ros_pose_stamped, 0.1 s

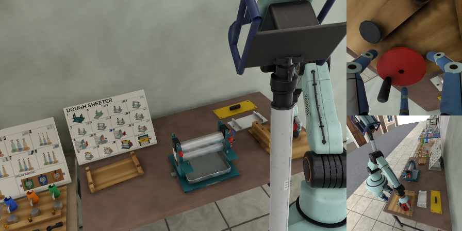R 471 -257 41, 9 -7 -99, 91 42 6, 121, tips 0 -71 146, 54 31 146, -63 36 147. Base. Camera -491 597 978, 80 -21 -57, -31 -95 -10
pose: {position: {x: 0.4707, y: -0.2570, z: 0.0409}, orientation: {x: 0.538, y: 0.840, z: -0.006, w: 0.060}}
gripper: {position: 0.1211}
thumb: {thumb_x: 0.0000, thumb_y: -0.0710, thumb_z: 0.1464}
index: {index_x: 0.0537, index_y: 0.0311, index_z: 0.1465}
middle: {middle_x: -0.0629, middle_y: 0.0364, middle_z: 0.1467}
base: {forward: 0.0000, left: 0.0000, turn_left: 0.000}

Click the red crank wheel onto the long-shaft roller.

pose: {position: {x: 0.4713, y: -0.2578, z: 0.0328}, orientation: {x: 0.539, y: 0.840, z: -0.005, w: 0.061}}
gripper: {position: 0.1213}
index: {index_x: 0.0538, index_y: 0.0308, index_z: 0.1465}
middle: {middle_x: -0.0630, middle_y: 0.0363, middle_z: 0.1467}
